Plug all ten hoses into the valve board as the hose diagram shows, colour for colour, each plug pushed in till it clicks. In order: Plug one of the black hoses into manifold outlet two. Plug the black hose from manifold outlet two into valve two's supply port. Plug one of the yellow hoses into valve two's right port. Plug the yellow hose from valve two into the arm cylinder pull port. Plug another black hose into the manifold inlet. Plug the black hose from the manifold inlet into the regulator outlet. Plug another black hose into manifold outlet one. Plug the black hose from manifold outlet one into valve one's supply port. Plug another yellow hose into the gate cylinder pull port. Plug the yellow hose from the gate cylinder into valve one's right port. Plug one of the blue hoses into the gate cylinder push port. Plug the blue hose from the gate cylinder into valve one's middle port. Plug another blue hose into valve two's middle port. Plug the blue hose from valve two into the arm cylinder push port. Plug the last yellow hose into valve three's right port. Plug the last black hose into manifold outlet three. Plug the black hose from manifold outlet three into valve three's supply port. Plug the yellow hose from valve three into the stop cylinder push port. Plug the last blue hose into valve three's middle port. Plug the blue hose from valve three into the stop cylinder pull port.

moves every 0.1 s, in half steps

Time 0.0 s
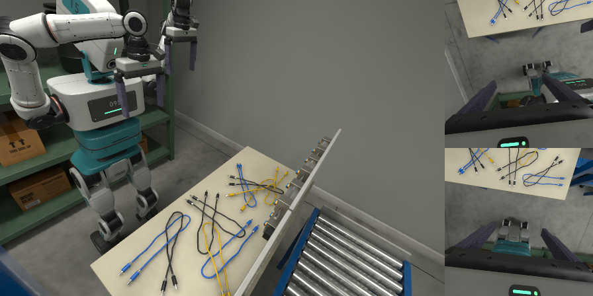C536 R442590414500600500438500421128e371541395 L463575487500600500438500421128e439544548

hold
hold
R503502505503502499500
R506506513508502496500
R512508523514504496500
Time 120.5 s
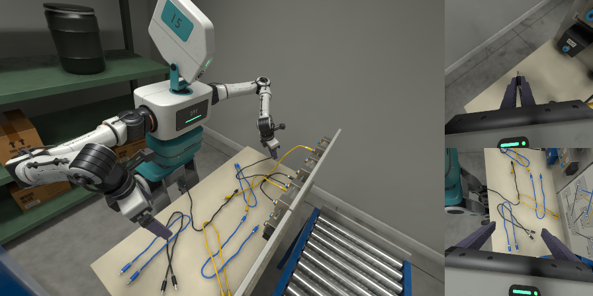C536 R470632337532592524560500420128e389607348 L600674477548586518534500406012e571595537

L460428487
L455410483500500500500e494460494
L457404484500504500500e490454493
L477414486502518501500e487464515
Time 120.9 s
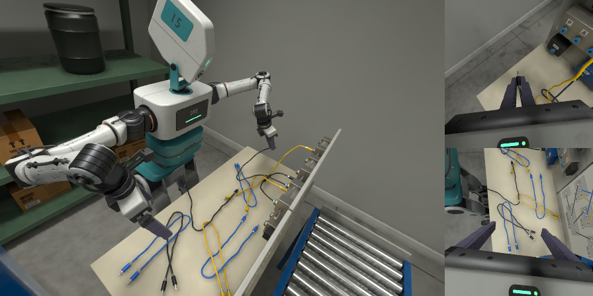C536 R470632337533591524560500420128e389606348 L591654473550585515531499405012e569587536

L501432490501532503500
L521454494499546502500
L532472493500558500500
L533482494500562500500
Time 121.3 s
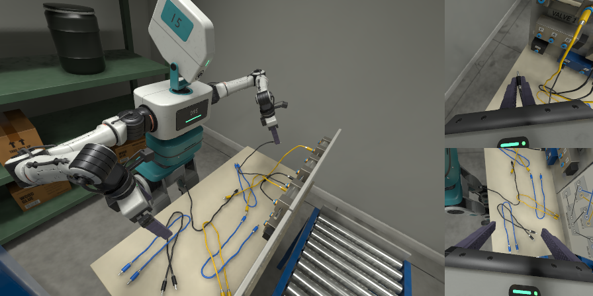C536 R470632337533591524560500420128e389606348 L595645472551586497493500400012e565587547

L534486492500562500500
L534490492500562500500
L532498493500560500500
L528522492500552500500
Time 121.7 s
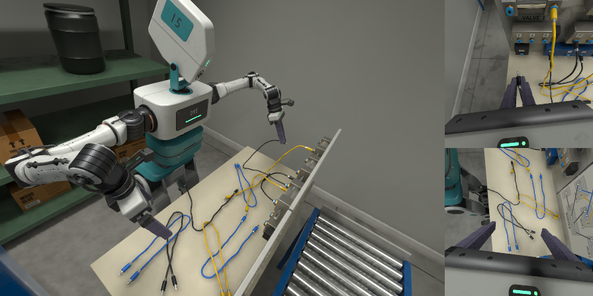C536 R470632337533591524560500420128e389606348 L602644470544586474450500413012e559595560

L526550490502538501500
L533576481502522501500e506510496
L538596472e517504478
L546598462499502497500e527500462
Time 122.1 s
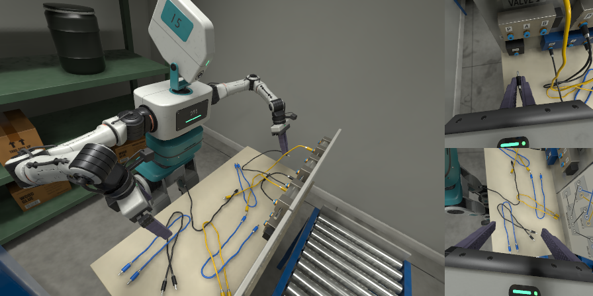C536 R470632337532592524560500420128e389607348 L610662465539587469438500421012e560598559

L553592458e534500446
L559572454e537502436
L557550453500500500500
L541528463
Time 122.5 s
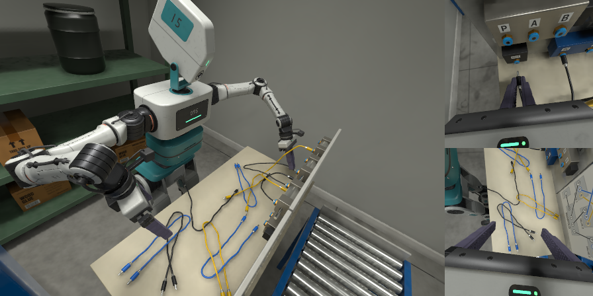C536 R471632337532592524560500420128e389606348 L622676456539587469438500422012e568599546

L526512477
L517502487
L514500488
L514500488
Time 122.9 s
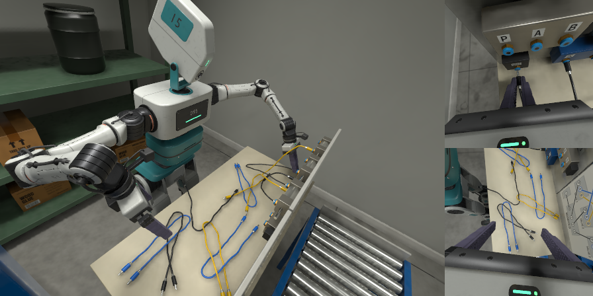C536 R470632337532592524560500420128e389606348 L626677452539587469438500422012e570599540

L515500486
L514500488
L514498488
hold
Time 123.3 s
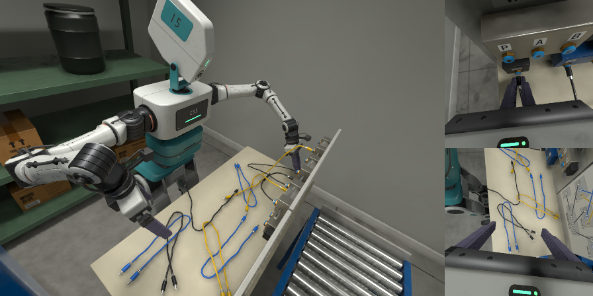C536 R470632337533592524560500420128e389606348 L629677451539587470438500422012e571599537

hold
L506498496
hold
L506498494
L512498489
L519500485497500497500
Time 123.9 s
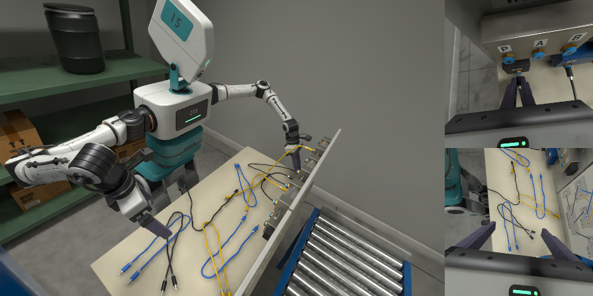C536 R470632337533592524560500420128e389606348 L629677450538587470438500422012e572599536

L523500482496500494500
L523500480492500491500
L523500480491500489500
L517500487
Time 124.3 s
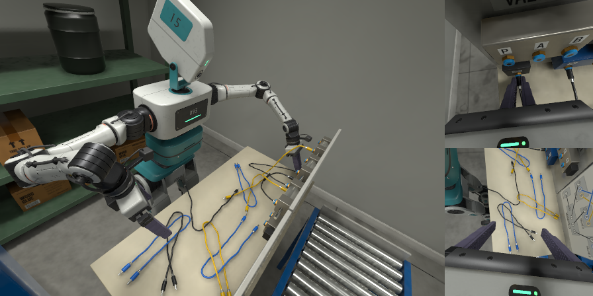C536 R470632337533591524560499420128e389606348 L630677450540586469438500421012e572600536

L519498487501500503500
L517496487508500509500
L514496490
L509498492494500492500
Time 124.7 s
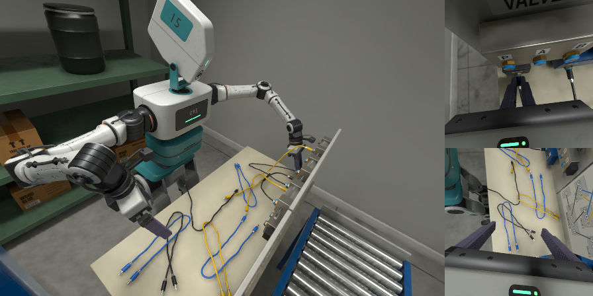C536 R470632337533592524560500420128e389606348 L630677449535590473438501421012e573599532

hold
hold
hold
R508506502500496500461 L503498497e499496502
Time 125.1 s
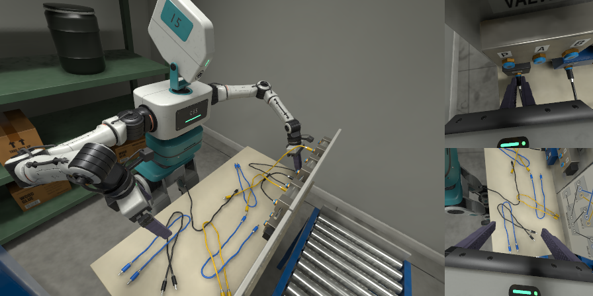C536 R470632337533591524560500420128e389606348 L630677449537588471438500422012e572599534

R518512508502492501500 L500498500497500497516e498494506
R537524516501482503500 L498498499
R555538526499474502500 L497496501
R567548534497468501500e557514472 L495490503
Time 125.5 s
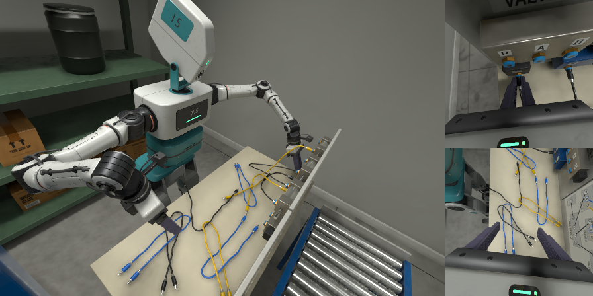C536 R478637340528592528570501428094e396608345 L630677449538587470438500421012e572599535

R574556538496464501500e569516474 L489476507
R578558540497464501500e579520475 L480456517
R576564539497464501500e582522480 L469438526
R574564536496464499500 L460422533
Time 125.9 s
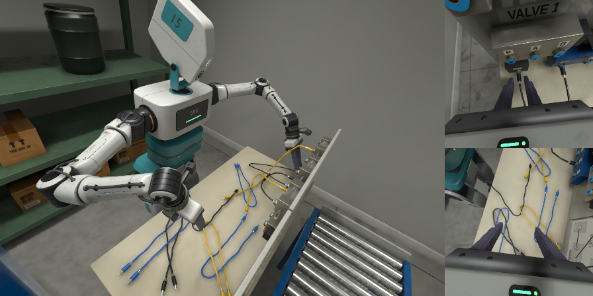C536 R495650349518593533587501451089e413613340 L626668453539587470438500422028e570596541

R573566536496464499500 L455412536501500503506
R573570536498466499500 L455408536
R571570533498468499500 L456406532e475478538
R564564529496470499500 L457410524500496500500
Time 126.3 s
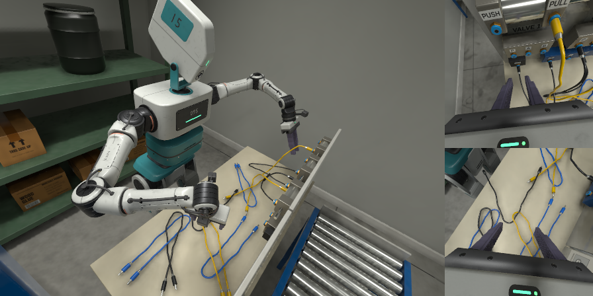C536 R511665357508593535597501476089e432619339 L616647460538587470438500421034e564592552

R555556524496474499500 L453418514502490501500
R539540515498484499500 L449436494501480503500
R523522507498492499500 L445452476501472503500
R508508501 L442472465503466503500
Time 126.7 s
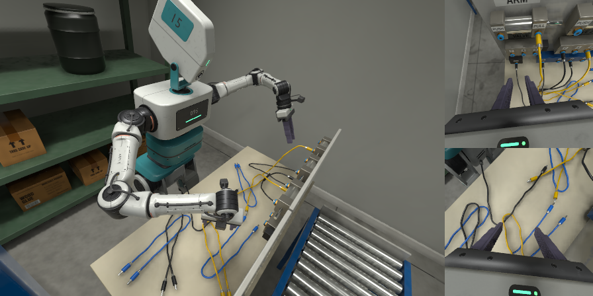C536 R520674361503594535599501490089e443623341 L605633460542587475450500414034e563586549

L441486460503464503500e511446432
L439504460501462504500
L439518460501462504500
L439530460501462503500
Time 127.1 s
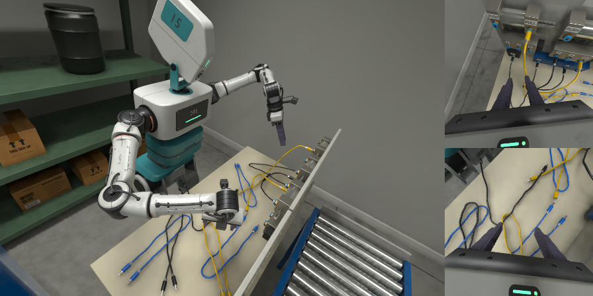C536 R520675361503594534599500490089e443623341 L592633451545589489476500403034e566576533

R502500501 L440540458499462502500
L438548457499462504500e502480408
R500500500 L439550460499462504500e497484405
L439550460499462504500
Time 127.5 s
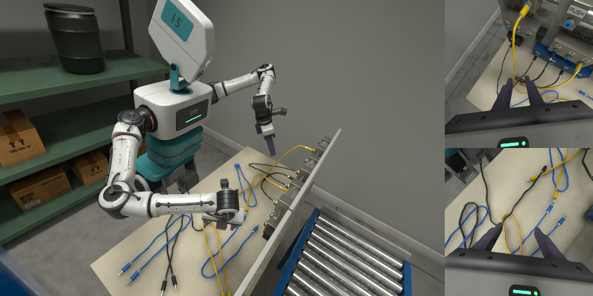C536 R520675361504594534599500490089e443623341 L578643442545589503505500400034e566571512

L438552459499464504500
L438552459499464502500
L439552462499462502500
L439552460497462503500
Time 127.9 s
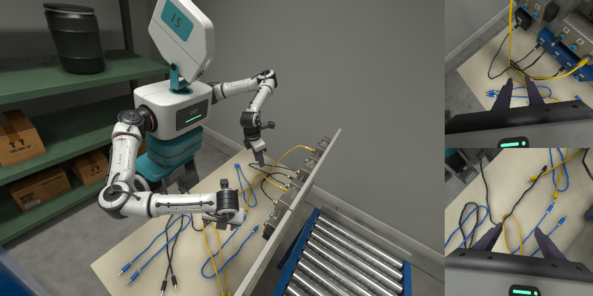C536 R520675361503594534599500490089e443623341 L565654433541590515534501406034e564574490

L438552459497464503500e474522418
L438552459497464503500
L438550459497464503500
L443546463497466501500
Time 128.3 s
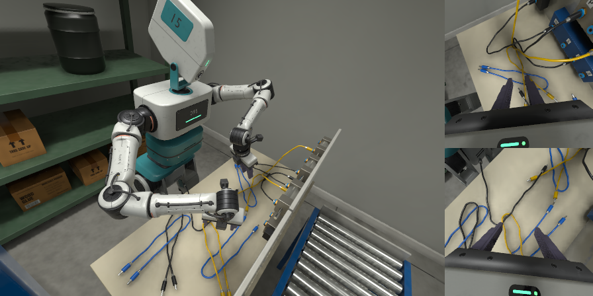C536 R520675361503594534599500490089e443623341 L551666424533591525559500419034e558580472

L452540468497470501500
L467528479497480501500
L481516488497490501500
hold
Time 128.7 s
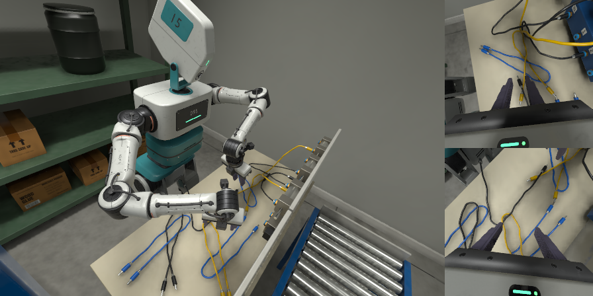C536 R520675361504594534599500490089e443623341 L543672418528591529572500430034e553586464

hold
L500500500500500500500
hold
R500502500 L500504500500500500491
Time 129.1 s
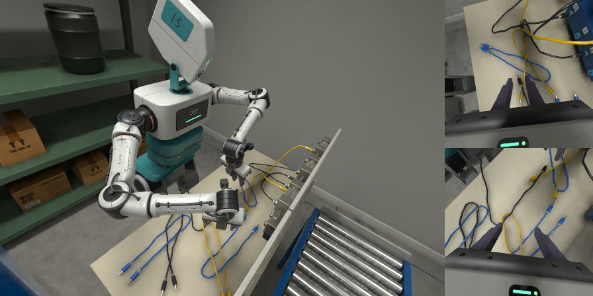C536 R520675361504594534599500490089e443623341 L543672418528592529572500431034e553586463

R500510500 L502516501503498499500
R500522500 L501532503503494497500
R501540498 L500554500506492496500
R501554498 L500566500506492494500e482536471
